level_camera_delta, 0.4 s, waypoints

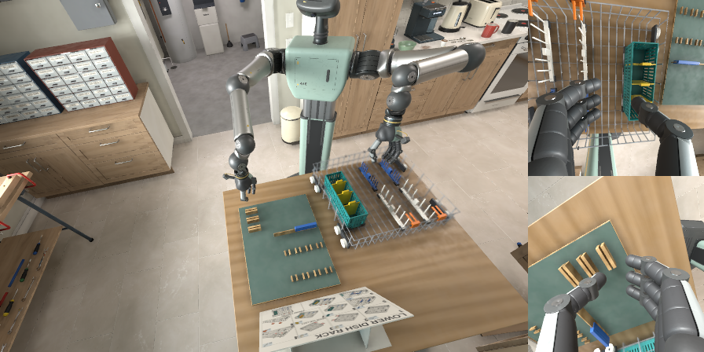R -161 877 664, 1 100 3, 21 -4 98, 25, tips 0 -22 145, 23 21 147, 0 21 146, -23 20 146. L 410 713 685, -8 96 -27, -98 -13 -17, 40, tips 0 30 145, 23 -28 147, 0 -28 147, -23 -28 147. Base. Camera 1014, -7 75 66, 100 10 0

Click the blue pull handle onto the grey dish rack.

R500500500500500500501t500499500i500500500m500500500r500500500 L499500500500500500501t500500500i500500500m500500500r500500500 B501500511
